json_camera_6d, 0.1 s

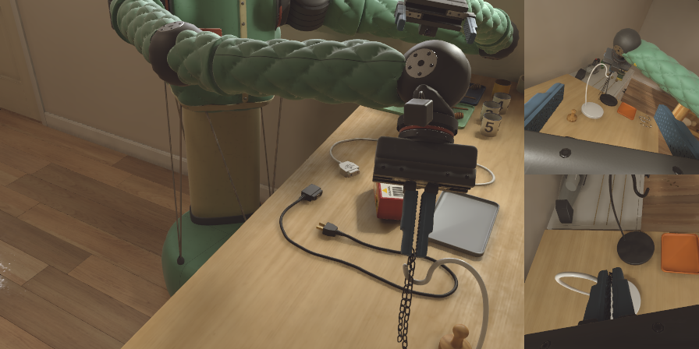R 174 82 591, -16 97 -19, -97 -12 19, 5. L 304 -254 901, -21 60 -77, -97 -22 10, 110. Camera 1520, 0 -83 -55
{"right": {"position": [0.174, 0.082, 0.591], "rotation": [-0.163, -0.220, -0.962, -0.973, -0.125, 0.193], "gripper": 0.005}, "left": {"position": [0.304, -0.254, 0.901], "rotation": [0.108, -0.772, -0.626, -0.971, -0.217, 0.099], "gripper": 0.110}}

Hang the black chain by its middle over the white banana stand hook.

{"right": {"position": [0.183, 0.080, 0.599], "rotation": [-0.161, -0.223, -0.961, -0.973, -0.126, 0.193], "gripper": 0.000}, "left": {"position": [0.304, -0.253, 0.901], "rotation": [0.107, -0.773, -0.626, -0.971, -0.216, 0.100], "gripper": 0.110}}
